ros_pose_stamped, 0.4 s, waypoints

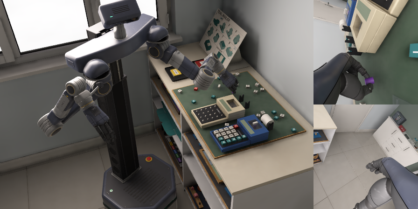R 276 -365 320, 1 0 -100, 100 1 1, 96, tips 15 -12 123, 21 106 124, 4 106 125, -13 107 122, -28 104 102. L 357 549 44, 24 47 -85, -89 45 0, 5, tips 16 -32 124, 16 -59 125, 7 -45 63, -10 -43 56, -22 -42 51. Base. Camera 1314 -1035 1406, -56 55 -62, 73 68 -7
right_pose: {position: {x: 0.2760, y: -0.3646, z: 0.3199}, orientation: {x: 0.705, y: 0.709, z: 0.002, w: 0.002}}
right_gripper: {position: 0.0960}
right_thumb: {thumb_x: 0.0149, thumb_y: -0.0120, thumb_z: 0.1231}
right_index: {index_x: 0.0211, index_y: 0.1057, index_z: 0.1242}
right_middle: {middle_x: 0.0039, middle_y: 0.1063, middle_z: 0.1253}
right_ring: {ring_x: -0.0125, ring_y: 0.1067, ring_z: 0.1216}
right_little: {little_x: -0.0281, little_y: 0.1044, little_z: 0.1022}
left_pose: {position: {x: 0.3571, y: 0.5492, z: 0.0441}, orientation: {x: -0.505, y: 0.819, z: 0.141, w: 0.233}}
left_gripper: {position: 0.0047}
left_thumb: {thumb_x: 0.0156, thumb_y: -0.0323, thumb_z: 0.1240}
left_index: {index_x: 0.0163, index_y: -0.0588, index_z: 0.1252}
left_middle: {middle_x: 0.0068, middle_y: -0.0452, middle_z: 0.0629}
left_ring: {ring_x: -0.0102, ring_y: -0.0428, ring_z: 0.0559}
left_little: {little_x: -0.0220, little_y: -0.0421, little_z: 0.0510}
base: {forward: 0.0000, left: 0.0000, turn_left: 0.000}

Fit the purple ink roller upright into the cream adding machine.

right_pose: {position: {x: 0.2759, y: -0.3639, z: 0.3200}, orientation: {x: 0.707, y: 0.707, z: 0.000, w: -0.001}}
left_pose: {position: {x: 0.3528, y: 0.5480, z: 0.0361}, orientation: {x: -0.446, y: 0.788, z: 0.206, w: 0.371}}
left_gripper: {position: 0.0000}
left_thumb: {thumb_x: 0.0171, thumb_y: -0.0450, thumb_z: 0.1201}
left_index: {index_x: 0.0178, index_y: -0.0469, index_z: 0.1204}
left_middle: {middle_x: 0.0068, middle_y: -0.0452, middle_z: 0.0628}
left_ring: {ring_x: -0.0103, ring_y: -0.0430, ring_z: 0.0555}
left_little: {little_x: -0.0216, little_y: -0.0421, little_z: 0.0512}
base: {forward: 0.0004, left: -0.0001, turn_left: -0.001}
